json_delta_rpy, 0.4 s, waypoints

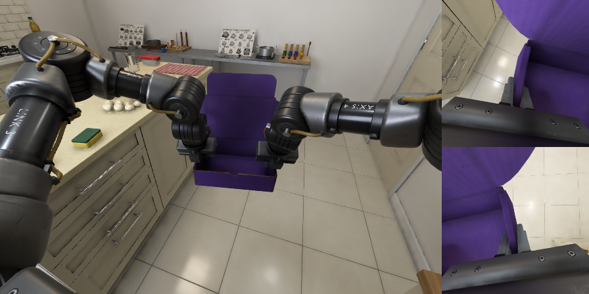R 638 72 65, 44 13 -89, 28 -96 0, 9. L 573 293 66, 43 13 -89, 28 -96 0, 9. Base. Head 23 37. Camera 131 34 504, 73 31 -61, 39 -92 0

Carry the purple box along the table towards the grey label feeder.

{"right": {"position": {"x": -0.6, "y": 0.6, "z": 0.4}, "rotation": {"roll": -0.1, "pitch": 0.0, "yaw": 0.1}, "grip": 0.06}, "left": {"position": {"x": -0.2, "y": -0.3, "z": 0.5}, "rotation": {"roll": -0.1, "pitch": -0.2, "yaw": 0.1}, "grip": 0.06}, "base": {"forward": -125.9, "left": 0.2, "turn_left": -0.2}}
